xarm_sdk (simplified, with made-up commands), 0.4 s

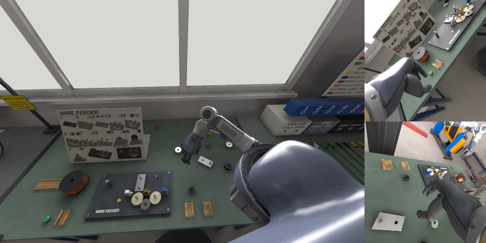R 352 -255 94, 1 0 -100, -25 97 0, 50, tips 15 14 125, 24 80 125, 6 80 126, -10 40 66, -22 39 60. L 402 439 132, 0 0 -100, -62 78 0, 11, tips 14 -28 124, 15 -66 125, 6 -43 74, -10 -40 66, -21 -40 59. Base. Head -32 43. Camera 103 -43 648, 62 -38 -69, -52 -85 0
right.set_servo_cartesian([352.0, -255.1, 94.2, -179.8, 0.4, -165.7])
right.set_gripper_position(444)
right.move_thumb(15.2, 14.5, 124.6)
right.move_index(23.7, 79.6, 125.3)
right.move_middle(6.3, 79.7, 125.7)
right.move_ring(-10.2, 40.2, 65.8)
right.move_little(-21.7, 38.7, 59.8)
left.set_servo_cartesian([402.1, 438.7, 132.0, -179.8, 0.0, -141.6])
left.set_gripper_position(101)
left.move_thumb(14.5, -28.2, 124.2)
left.move_index(14.8, -65.9, 125.3)
left.move_middle(6.2, -43.3, 73.9)
left.move_ring(-10.0, -39.9, 65.7)
left.move_little(-21.1, -39.6, 59.1)
base.move(0.0, 0.0, 0.0)
head.move(-31.6, 43.3)

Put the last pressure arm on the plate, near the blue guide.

right.set_servo_cartesian([335.2, -329.3, 75.6, -179.7, 0.2, -153.4])
right.set_gripper_position(448)
right.move_thumb(15.3, 14.2, 124.7)
right.move_index(23.7, 79.8, 125.3)
right.move_middle(6.3, 79.8, 125.7)
right.move_ring(-10.3, 40.1, 65.8)
right.move_little(-21.4, 38.7, 59.9)
left.set_servo_cartesian([402.1, 438.3, 132.1, -179.8, 0.0, -141.6])
left.set_gripper_position(102)
left.move_thumb(14.6, -28.0, 124.2)
left.move_index(14.6, -65.6, 125.2)
left.move_middle(5.7, -43.5, 73.6)
left.move_ring(-10.0, -40.0, 65.1)
left.move_little(-20.9, -39.6, 59.1)
